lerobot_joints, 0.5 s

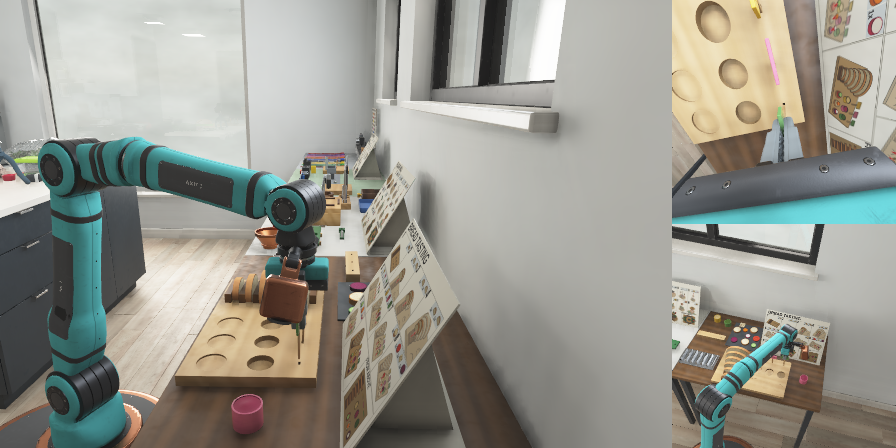R joints 45 5 93 0 82 67, 525 -458 111, 0 0 -100, 93 -36 0, 3. Base. Camera 318 -1196 520, 34 90 -27, 94 -35 1
{"j1.pos": 44.7, "j2.pos": 5.2, "j3.pos": 92.7, "j4.pos": 0.0, "j5.pos": 81.8, "j6.pos": 66.7, "grip.pos": 3, "forward.pos": 0.0, "left.pos": 0.0, "turn_left.pos": 0.0}

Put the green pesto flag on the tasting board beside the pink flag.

{"j1.pos": 44.7, "j2.pos": 5.3, "j3.pos": 94.3, "j4.pos": 0.0, "j5.pos": 80.1, "j6.pos": 66.6, "grip.pos": 0, "forward.pos": 0.0, "left.pos": 0.0, "turn_left.pos": 0.0}
